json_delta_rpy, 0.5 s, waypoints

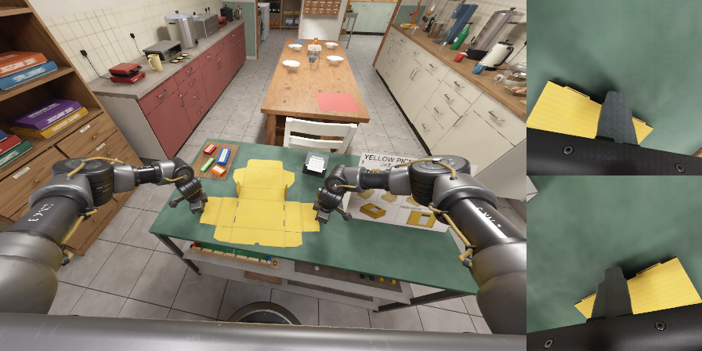R 537 -242 17, 13 -8 -99, -91 38 -15, 0. L 564 307 16, 14 6 -99, 95 29 15, 0. Base. Head 2 49. Camera 129 3 752, 66 2 -75, 3 -100 0

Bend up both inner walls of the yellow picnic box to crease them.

{"right": {"position": {"x": 1.5, "y": 22.7, "z": 32.9}, "rotation": {"roll": 0.1, "pitch": 0.0, "yaw": 0.0}}, "left": {"position": {"x": -0.3, "y": -23.3, "z": 33.6}, "rotation": {"roll": 0.0, "pitch": -0.1, "yaw": -0.1}}, "base": {"forward": 0.1, "left": 0.0, "turn_left": 0.0}}
